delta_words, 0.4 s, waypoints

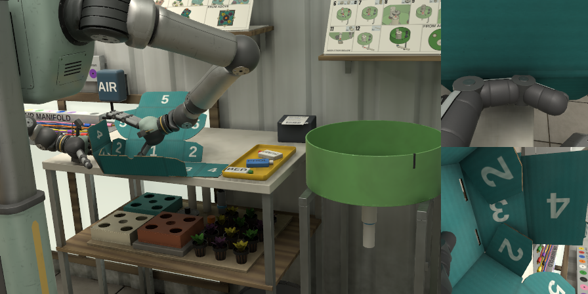R -334 470 1746, -89 38 25, -36 -92 15, 126, tips 0 -69 147, 23 99 132, 0 99 132, -23 99 132. L -393 515 1769, 93 21 -31, -33 6 -94, 126, tips 0 99 130, 23 22 100, 0 -80 144, -23 -71 149. Base. Camera 1371, -2 28 96, 100 6 0

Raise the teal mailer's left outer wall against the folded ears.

R left 1 down 3 near 1 tipleft 1t500493498i500500500m500501499r500500500 L right 16 up 3 away 23 cw 5 tipleft 7t500500500i500499498r500500500 B500500500
